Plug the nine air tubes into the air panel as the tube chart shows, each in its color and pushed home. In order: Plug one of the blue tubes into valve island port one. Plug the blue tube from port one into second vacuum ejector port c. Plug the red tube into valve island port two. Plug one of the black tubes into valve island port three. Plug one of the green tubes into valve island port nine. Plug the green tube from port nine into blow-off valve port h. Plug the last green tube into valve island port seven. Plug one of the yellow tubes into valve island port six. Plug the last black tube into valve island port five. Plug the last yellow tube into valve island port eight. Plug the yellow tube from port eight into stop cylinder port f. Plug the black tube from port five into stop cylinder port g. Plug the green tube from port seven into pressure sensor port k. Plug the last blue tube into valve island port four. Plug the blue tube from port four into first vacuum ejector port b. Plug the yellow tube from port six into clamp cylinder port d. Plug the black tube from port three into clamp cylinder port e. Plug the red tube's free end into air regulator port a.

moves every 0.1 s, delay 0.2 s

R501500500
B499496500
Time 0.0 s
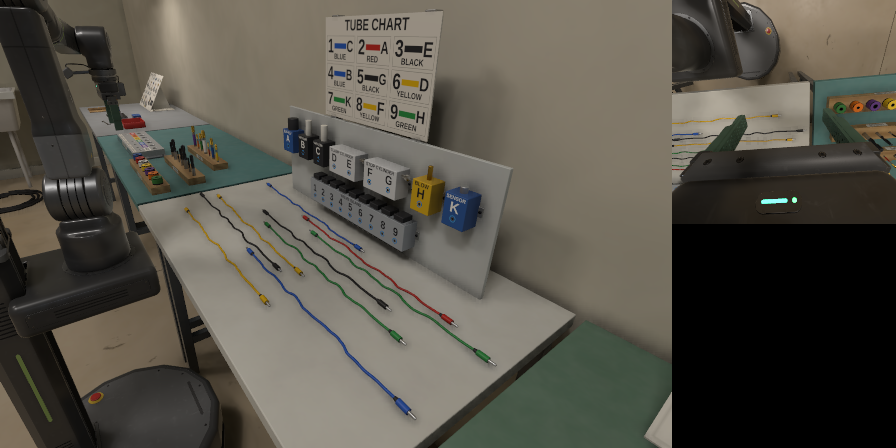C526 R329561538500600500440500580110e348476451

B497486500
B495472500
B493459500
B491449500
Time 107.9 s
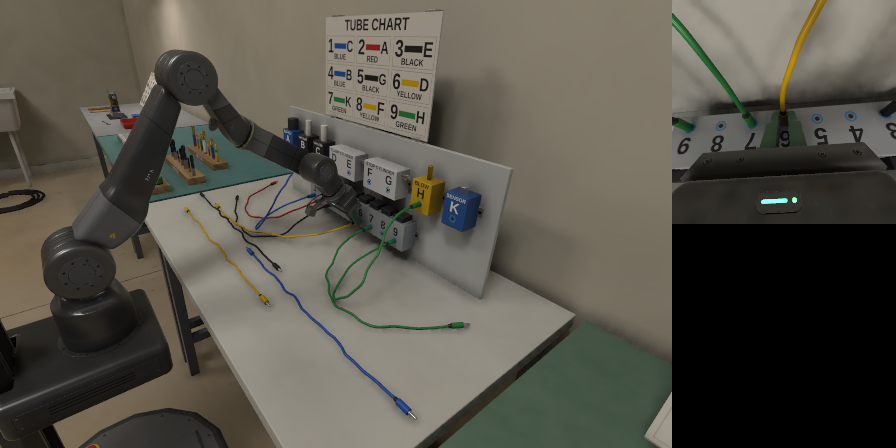C526 R516622504547581536440500580011e423516452

R498496498500501500500
R494491495500503500500
R487485490500507500500
R480480485500511500500
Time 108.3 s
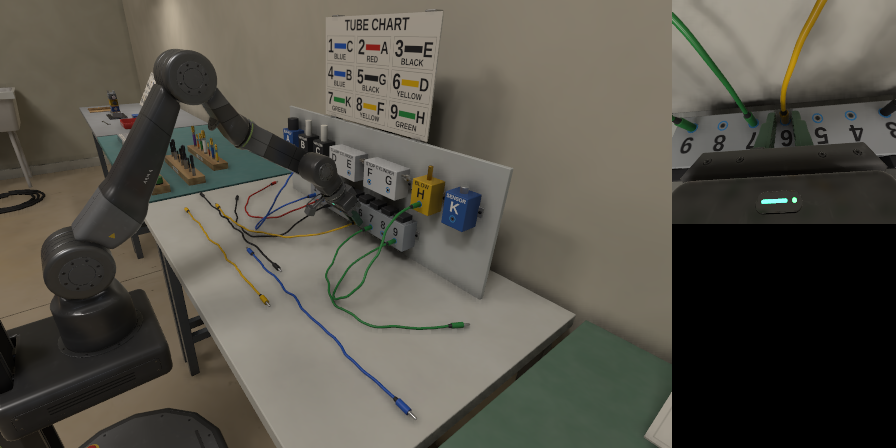C526 R515621503547581535441500580022e423516451

R478479482500514500500
R478484481500517500500
R479490483500518500500
R479494484500519500500
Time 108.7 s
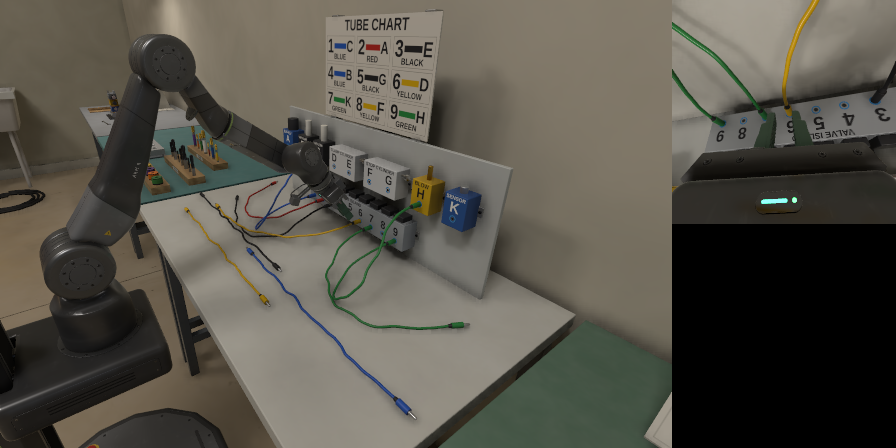C526 R507613496553581526456500590022e414510447

R479497483500519500500
R478499483500519500500
R478501483500519500500
R478503483500519500500
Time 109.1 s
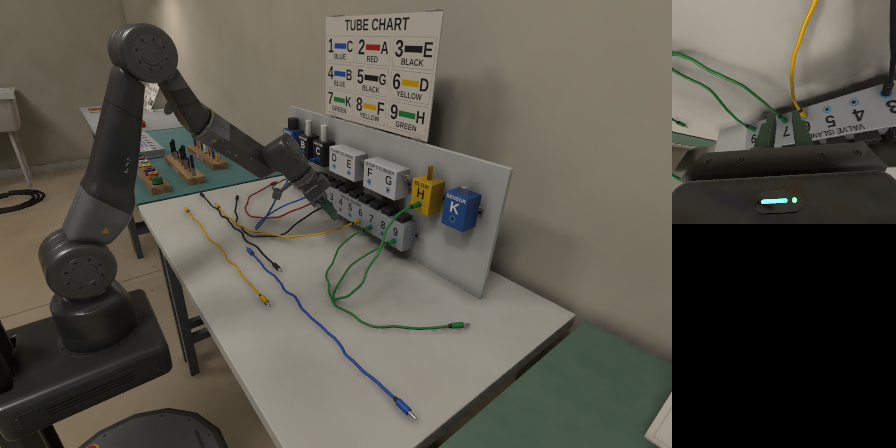C526 R498611489558581510482500598022e407505444

R478505483500519501500
R478507483500519501500
R477509483500520500500
R477510484500519500500
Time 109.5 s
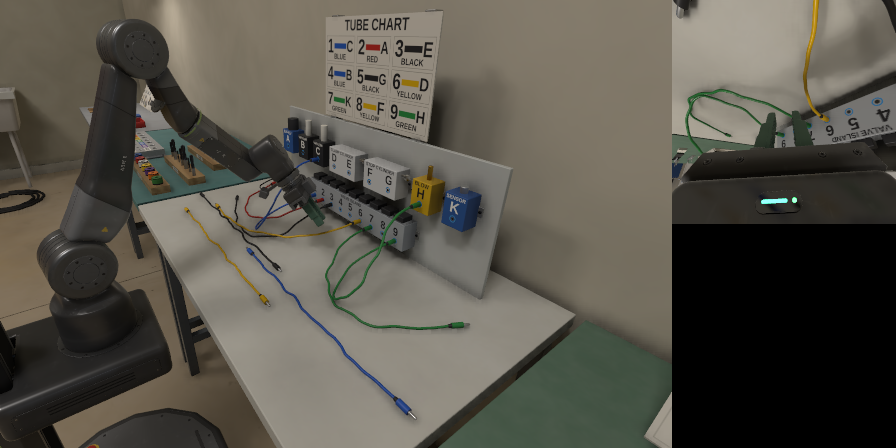C526 R489613482558581494511500599022e403504444

R477511484500519500500
R477511483500519501500
R477511483500519501500
R477511483500519500500
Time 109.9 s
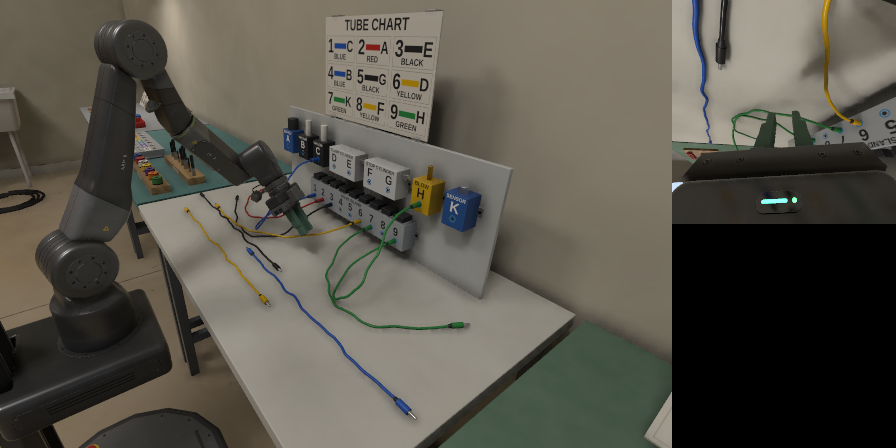C526 R480617475554581477539500592022e401504446

R476511484500519500500
R476510484500519501500
R478510485500518501500
R480509486500516500500
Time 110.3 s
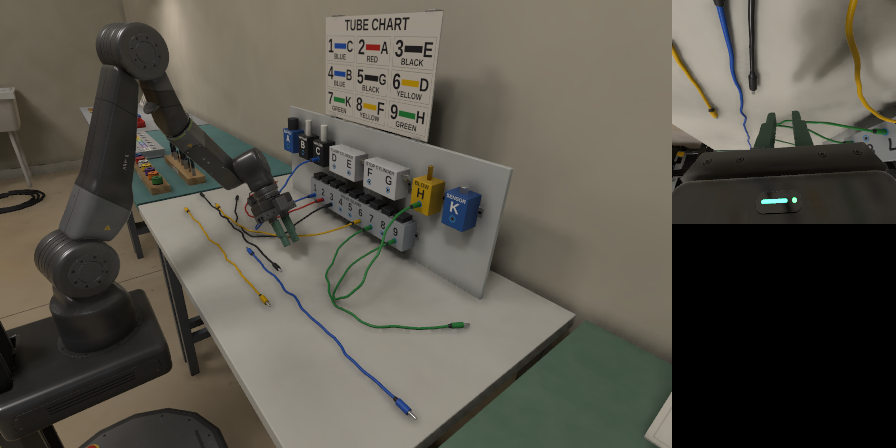C526 R470622468545581463563500577022e400505449

R484507489500512500500
R489504493500508500500
R494502496500505501500
hold
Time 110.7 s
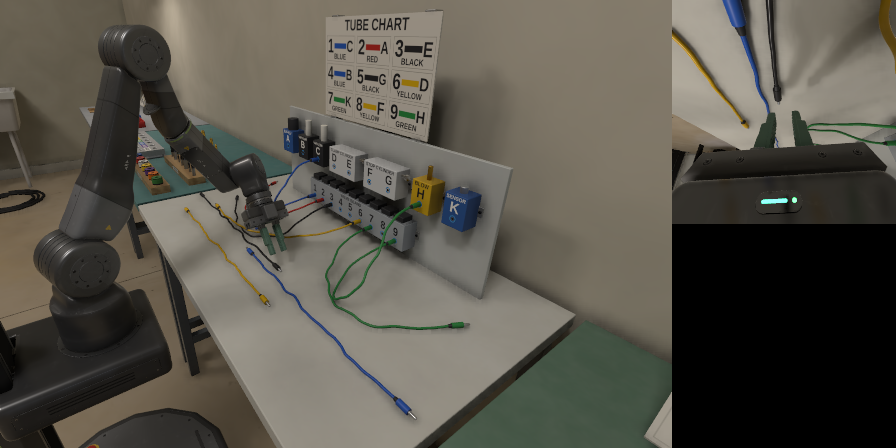C526 R462626463536582455578500562022e400506452

R500500499500500500500
hold
hold
R499506499
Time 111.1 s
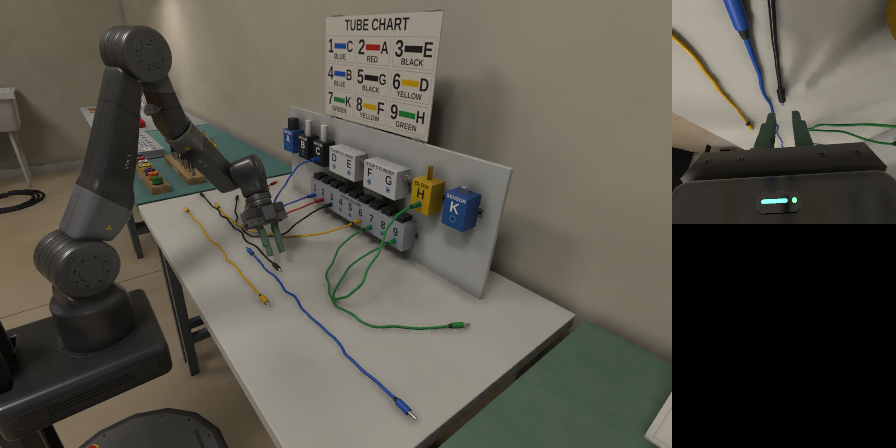C526 R461627462534582454580500560022e400506452

R498513499
R498518499
R499519499501499500500
R499515498
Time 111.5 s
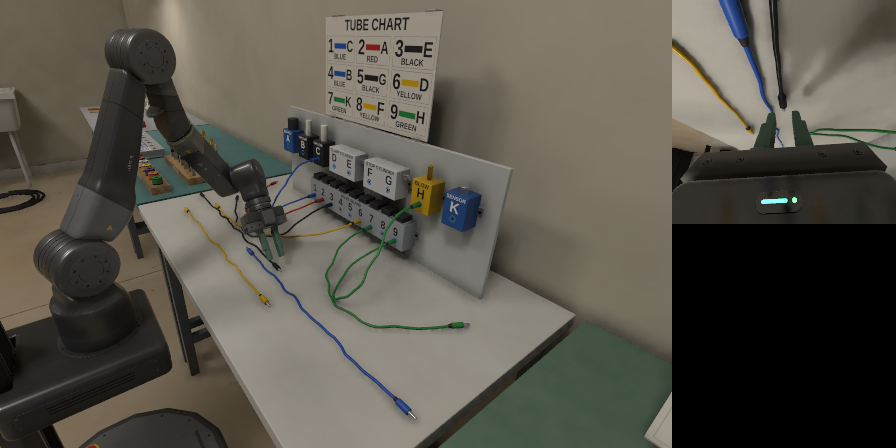C526 R461630462534582454580501560022e401507454

R499509499501500500478
R499504500
R500501499
hold
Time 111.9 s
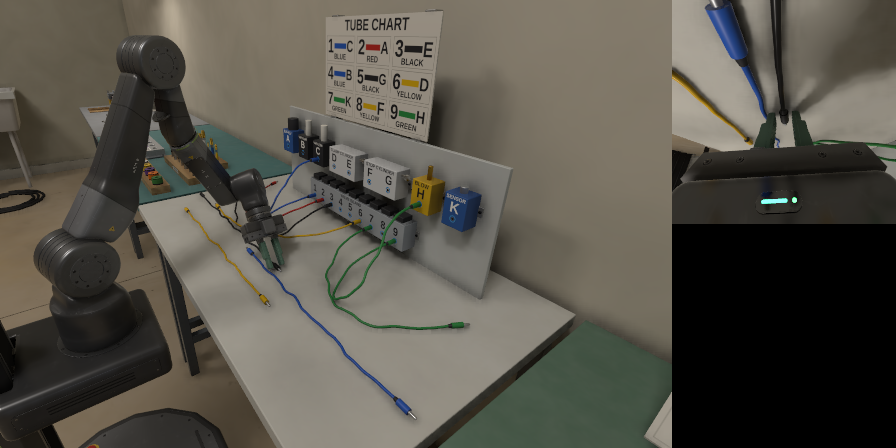C526 R461636462535582455580500561022e404510458

hold
hold
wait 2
R500491500500497500500
R501482501500494500500
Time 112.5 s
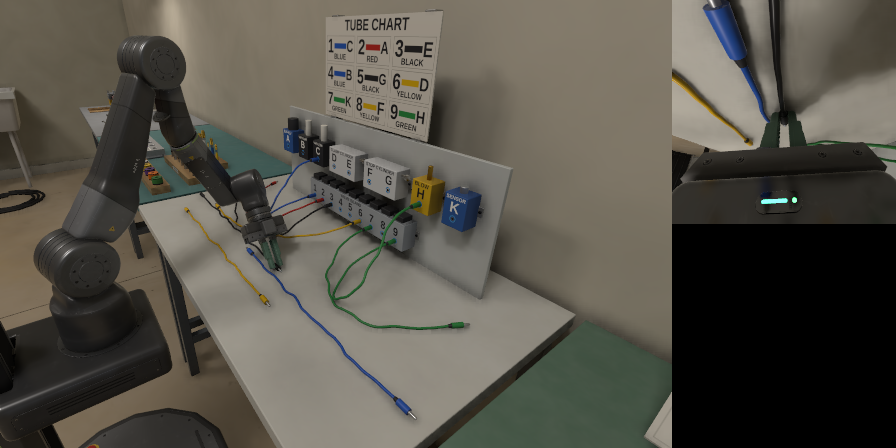C526 R461636462534582455580500561011e404510458

R504477504500490499500
R509477509500487499500
R514482514500484500500
R518488518500482500500
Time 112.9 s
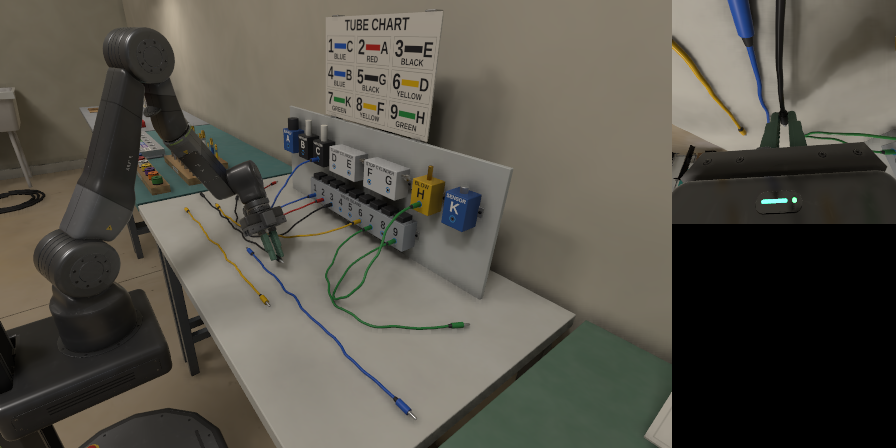C526 R462629463540582459572500569011e401507453

R519491520500481500500
R519491520500481500500
R519491519500481500500
R519492520501481499500
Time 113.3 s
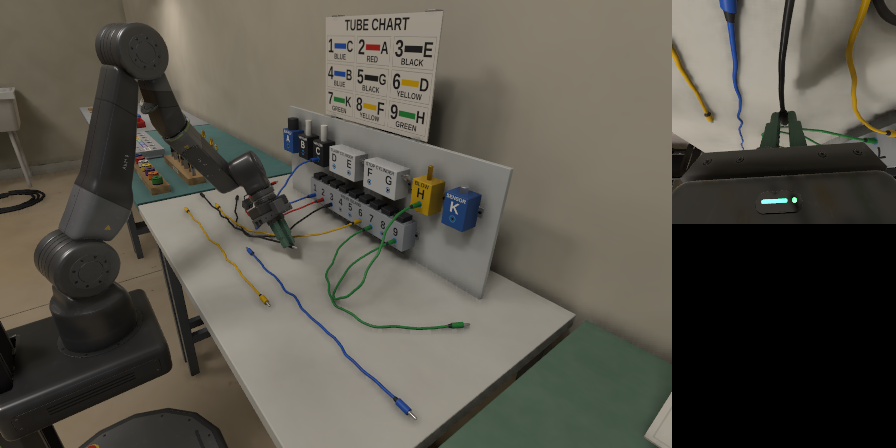C526 R469624471548582469554500584011e400505450

R518493520501481499500
R518494520500481500500
R518494520500481500500
R518495521500481500500
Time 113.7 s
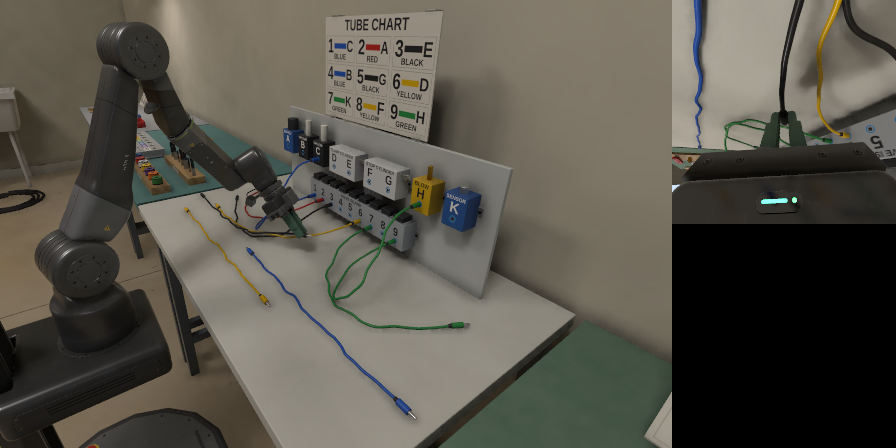C526 R478621481556582486525500597011e401505448

R518496520501481500500
R517497520501481500500
R517497520500481500500
R517498520500481500500
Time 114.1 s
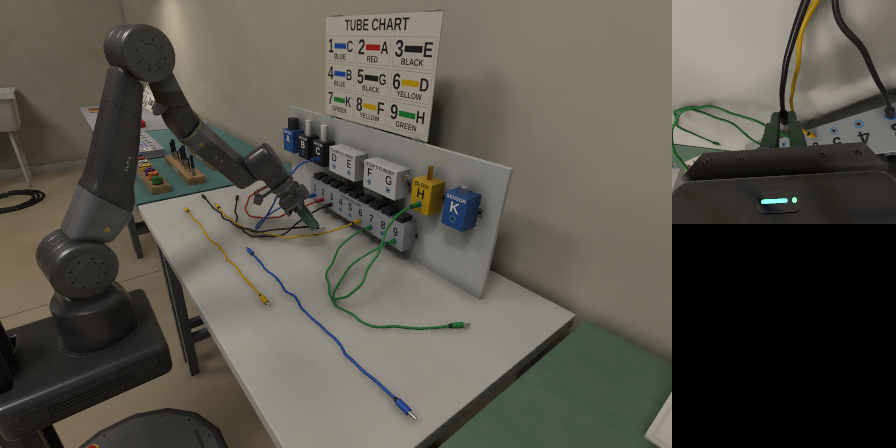C526 R485619489557582500500500600011e404506448

R517498521501481499500
R516498520501481499500
R516500519500482500500
R516502518500483500500
